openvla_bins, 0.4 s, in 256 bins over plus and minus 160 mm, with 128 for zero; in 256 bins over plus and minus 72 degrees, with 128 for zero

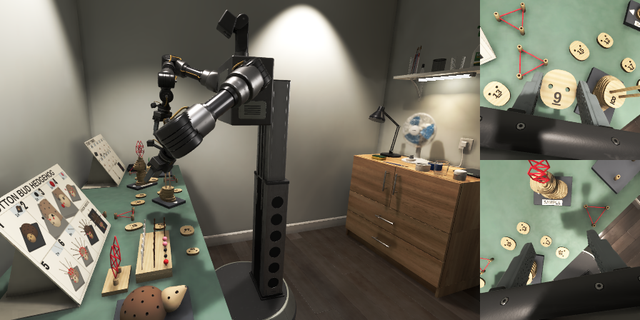R -447 -152 1381, -26 92 28, 30 -20 93, 72. L -381 75 1065, -61 68 41, 38 -19 90, 47. Base. Camera 480, 2 -98 -22

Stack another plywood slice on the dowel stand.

128 128 126 128 128 128 167 128 128 127 128 128 128 85 125 128 124
